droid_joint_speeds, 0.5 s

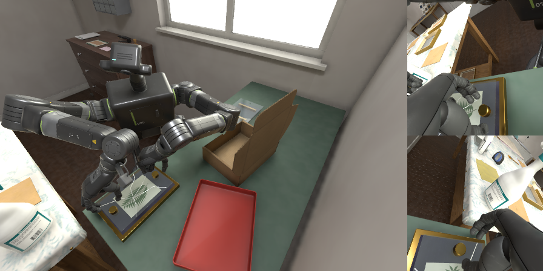R joints 147 22 -121 88 102 -107 135, 560 -201 63, 0 0 -100, 10 -100 0, 43, tips 15 18 124, 24 76 125, 6 76 125, -10 40 67, -21 39 60. L joints 113 15 -70 78 122 -90 -52, 488 -34 61, 0 0 -100, 53 85 -1, 43, tips 15 -18 124, 23 -76 125, 6 -76 125, -10 -40 66, -21 -39 60. Torso joints 108. Base. Camera 936 -30 605, -68 28 -68, 39 92 -1

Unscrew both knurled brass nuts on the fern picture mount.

[-0.05, -0.02, -0.01, -0.04, -0.02, 0.01, 0.01, 0.54, 0.000, 0.000, 0.000, 0.000, 0.000, 0.000, 0.000, 0.000, 0.000, 0.000, 0.000, 0.000, 0.000, 0.000, 0.000, -0.02, -0.04, -0.01, 0.00, -0.02, 0.00, -0.03, 0.55, 0.000, 0.000, 0.000, 0.000, 0.000, 0.000, 0.000, 0.000, 0.000, 0.000, 0.000, 0.000, 0.000, 0.000, 0.000, 0.000, 0.000, 0.000, 0.000]
